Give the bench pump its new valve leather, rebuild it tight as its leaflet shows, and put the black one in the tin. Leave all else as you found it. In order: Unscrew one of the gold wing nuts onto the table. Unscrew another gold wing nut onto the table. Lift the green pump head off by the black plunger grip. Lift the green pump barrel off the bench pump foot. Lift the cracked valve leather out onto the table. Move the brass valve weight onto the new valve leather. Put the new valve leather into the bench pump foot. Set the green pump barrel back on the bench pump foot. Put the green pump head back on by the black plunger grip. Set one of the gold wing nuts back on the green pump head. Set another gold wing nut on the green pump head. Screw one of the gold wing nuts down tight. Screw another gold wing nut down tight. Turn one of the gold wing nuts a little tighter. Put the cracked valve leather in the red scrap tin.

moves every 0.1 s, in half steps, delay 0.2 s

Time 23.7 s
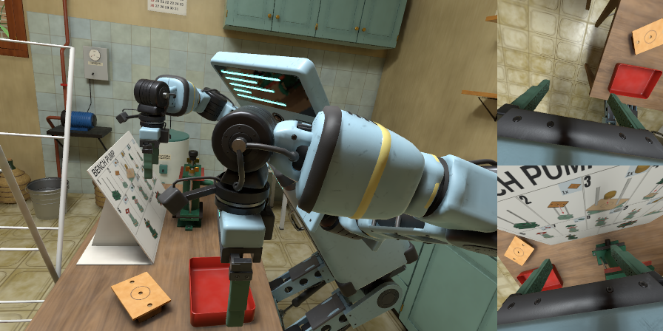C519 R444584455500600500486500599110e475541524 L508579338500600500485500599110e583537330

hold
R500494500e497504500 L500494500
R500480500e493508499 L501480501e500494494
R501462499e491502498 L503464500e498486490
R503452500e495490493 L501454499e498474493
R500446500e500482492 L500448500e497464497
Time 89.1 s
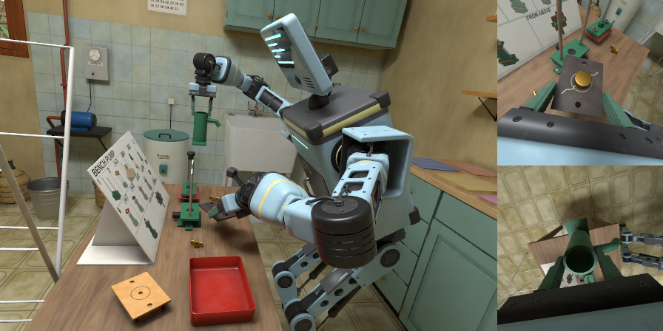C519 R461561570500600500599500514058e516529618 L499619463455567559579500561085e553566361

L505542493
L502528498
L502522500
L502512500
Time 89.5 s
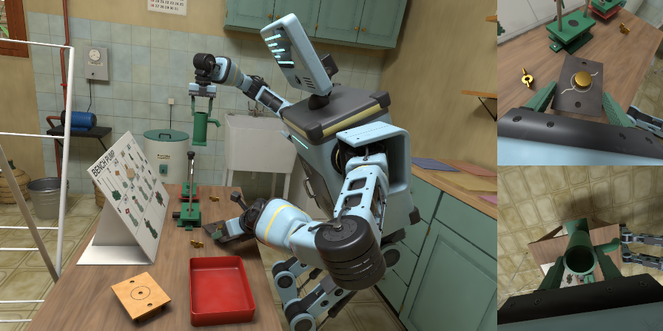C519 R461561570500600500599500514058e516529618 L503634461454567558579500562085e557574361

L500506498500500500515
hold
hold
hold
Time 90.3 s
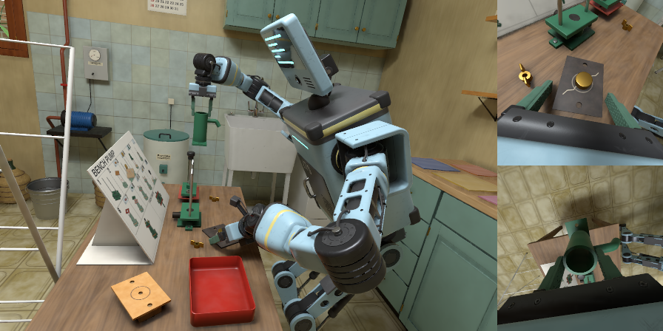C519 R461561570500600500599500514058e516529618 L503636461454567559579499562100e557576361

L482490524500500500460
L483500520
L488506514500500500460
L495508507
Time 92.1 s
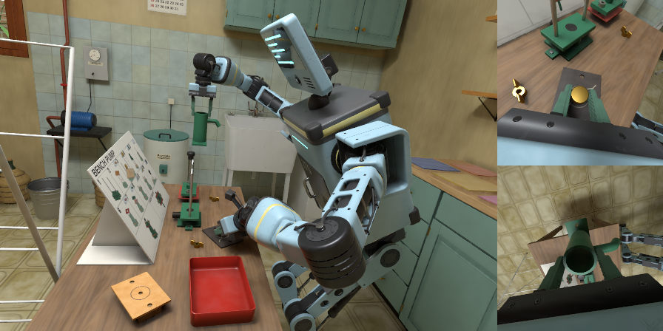C519 R461561570500600500599500514058e516530618 L498633466454567559579500562031e551576364

L450468401500498500500
L445484393500496500500
L445492393
L445494395500496500500
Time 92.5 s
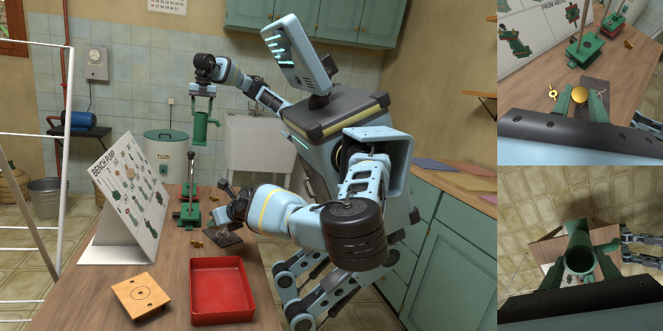C519 R461561570500600500599500514058e516530618 L493622455454567558578500562031e557563359

L447496395500496500500
L446494391500496500500
L444494388500496502500
L444494390500496502500
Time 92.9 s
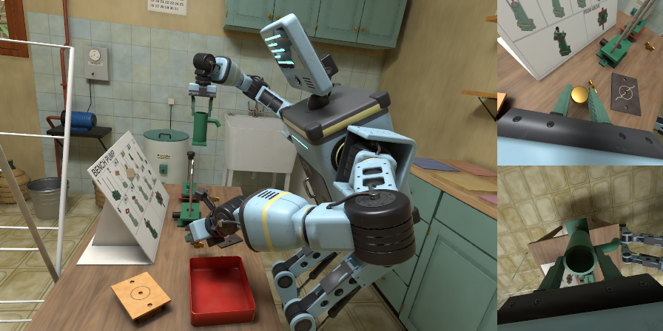C519 R461561570500600500599500514058e516530618 L479621430452567556576500565031e565558356

L446494391500496500500
L444494390500496500500
L450496401500496500500
L456496415500496502500
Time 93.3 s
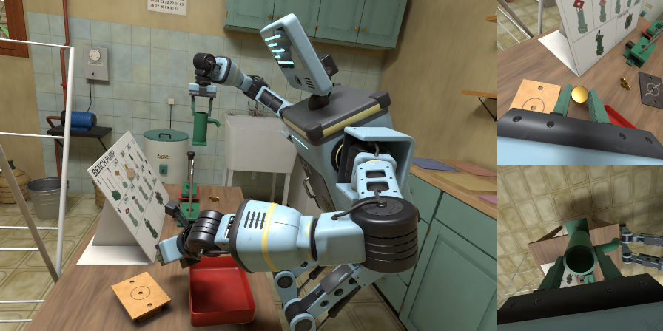C519 R461561570500600500599500514058e516530618 L467620406450567555574500567031e566561356

L472496445
L491498478500498500500
L500498498
hold
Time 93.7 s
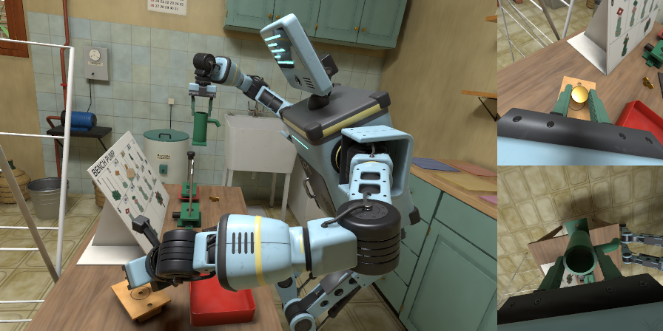C519 R461561570500600500599500514058e516530618 L457619388449567554573500569031e561564357

L502500500
L502516502
L503534505e493506503
L503538505
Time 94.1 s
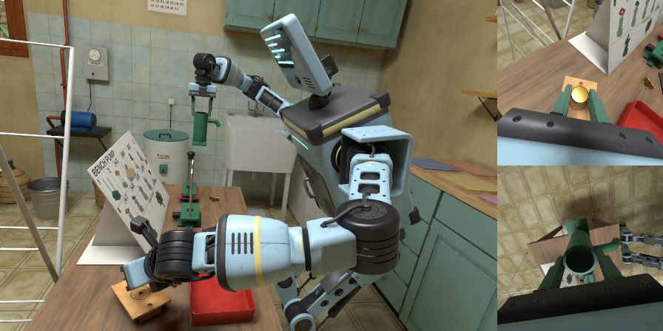C519 R461561570500600500599500514058e516530618 L457619388449567554572500569031e561564358

L504532503
L504526503
L500518500
L500512500
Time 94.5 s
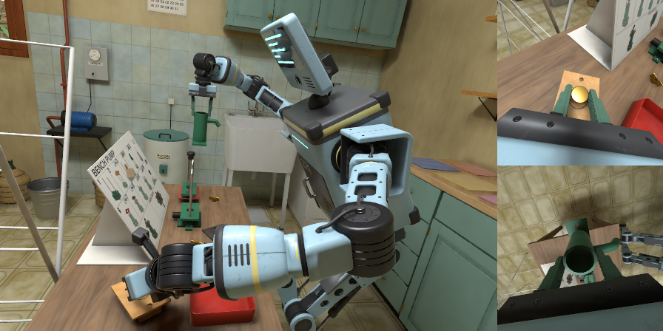C519 R461561570500600500599500514058e516529618 L458626389449567554572500569031e560566358

hold
hold
L502500500500502500540
L502500500500502500540
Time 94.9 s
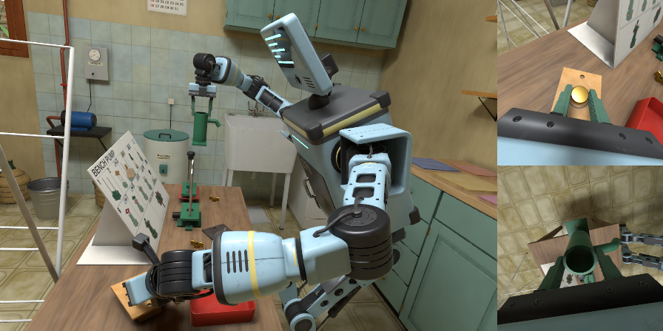C519 R461561570500600500599500514058e516529618 L458629389448567554572500569031e559567359

L502500500500500500540
L502500498500500500540
L500500498500500500535
hold
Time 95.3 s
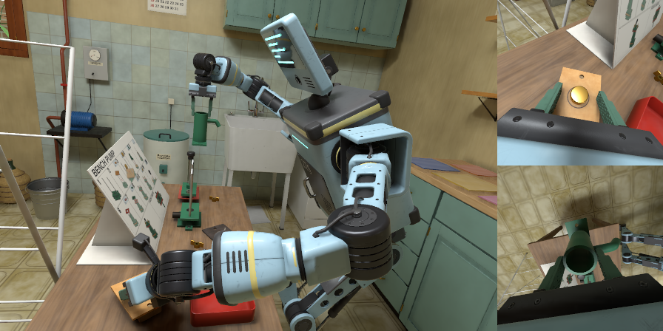C519 R461561570500600500599500514058e516529618 L458629389449567554573500569072e559567359

hold
hold
L505500497
L514504488
L521508479
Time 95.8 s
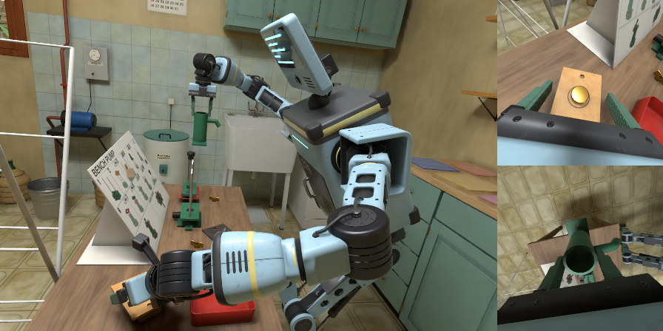C519 R461561570500600500599500514058e516529618 L458629389449567554573500569100e559567359

L524510475
L521506479500500500460
L512504488500500500460
L505500497500500500460
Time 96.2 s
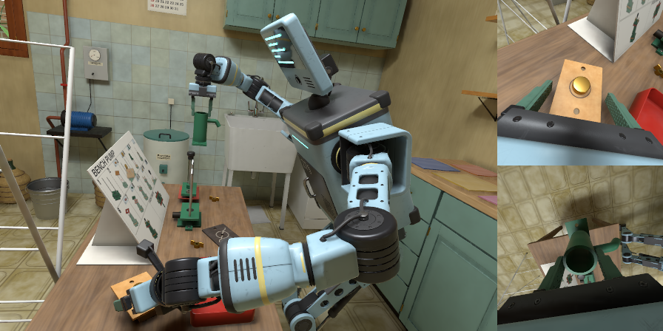C519 R461561570500600500599500514058e516529618 L461630385449567554573500569100e562567357

L500500500500500500490
L500490500500500500490
L500460500500500500490
L502428512500504500500
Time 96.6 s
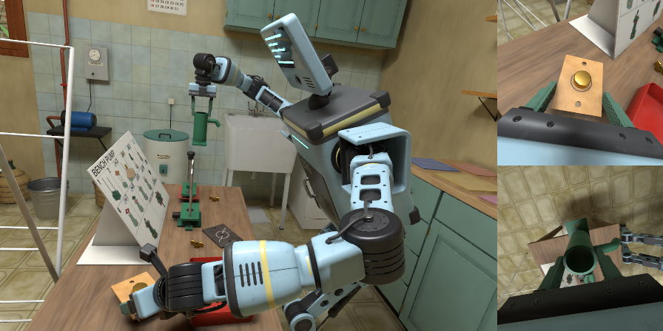C519 R461561570500600500599500514058e516529618 L463631384449567554572500569085e564567357

L507404537500510500500e509462493
L508404566502518500500e505462497
L510416593502524502500e492472501
L514432609500528500500e481480505
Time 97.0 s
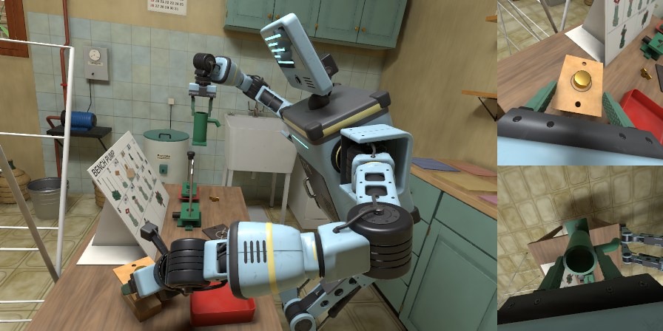C519 R461561570500600500599500514058e516529618 L463618387451567555575500566085e565562356

L515436614500530500500e474482508
L516436612502530500500e464480513
L516436612502528500500e459480516
L514436609502528500500e455478519
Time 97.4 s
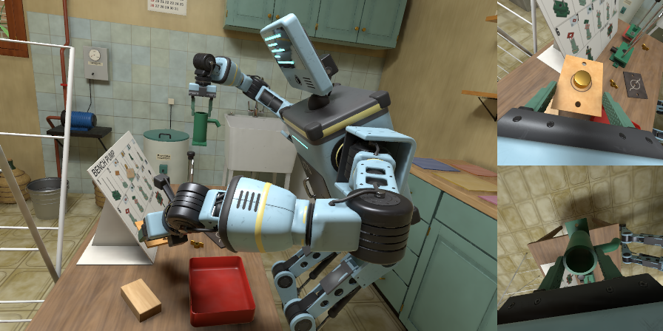C519 R461561570500600500599500514058e516529618 L466602409462568563586500551085e562557357

L514436609502530500500e445476526
L515438614502530500500e441478532
L513442615500530502500e436478539
L510456619500526500500e430476546
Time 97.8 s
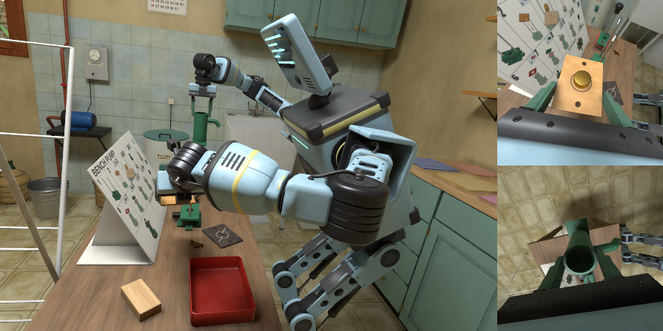C519 R461561570500600500599500514058e516530618 L469589433477567571595500531085e552552361

L504468622502514500500e436476547
L500484621e440480550
L497492615e444484552
L496506596e450492549
